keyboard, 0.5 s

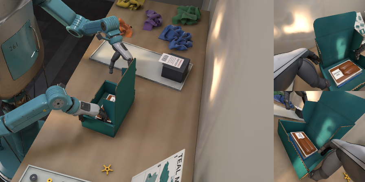R -117 956 748, 6 98 18, 100 -7 4, 67, tips 14 6 124, 21 87 125, 4 88 125. L -15 886 957, -19 87 -46, -93 0 38, 67, tips 15 -6 124, 20 -89 125, 4 -88 125. Base. Camera 1883, 5 72 69, 100 -7 0

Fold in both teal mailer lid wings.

R> x2 thumb 1 2 1 middle 0 -1 -1 L> a3 r1 s25 k3 j1 x1 index 0 1 1
